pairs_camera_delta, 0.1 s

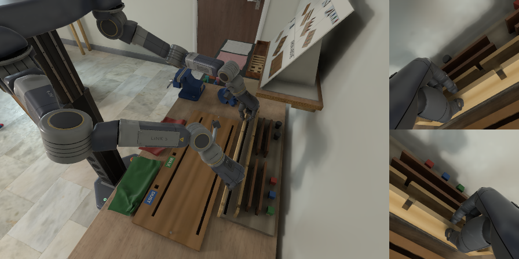R 119 180 659, -1 68 73, 94 26 -23, 0, tips 15 38 123, 16 56 124, 6 45 63, -10 43 56, -22 42 51. L 234 -49 872, -1 68 74, -94 -26 23, 0, tips 16 -38 123, 17 -56 125, 6 -45 63, -10 -43 56, -22 -42 51. Base. Camera 720, 1 -68 -74

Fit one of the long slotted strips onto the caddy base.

R: position x=-19 y=+9 z=-8 rotation rx=+0.1 ry=-0.2 rz=+0.1 grip=+1 thumb thumb_x=+2 thumb_y=+18 thumb_z=-7 index index_x=+3 index_y=-18 index_z=-8 middle middle_x=+0 middle_y=+0 middle_z=+0 ring ring_x=+0 ring_y=-1 ring_z=+0 little little_x=+1 little_y=+0 little_z=+1 | L: position x=-19 y=+9 z=-9 rotation rx=+0.0 ry=+0.0 rz=+0.2 thumb thumb_x=+3 thumb_y=-19 thumb_z=-8 index index_x=+2 index_y=+19 index_z=-8 middle middle_x=+0 middle_y=+1 middle_z=+0 ring ring_x=+0 ring_y=+0 ring_z=+0 little little_x=+0 little_y=+0 little_z=+0 | base forward=+0 left=+0 turn_left=+0.0
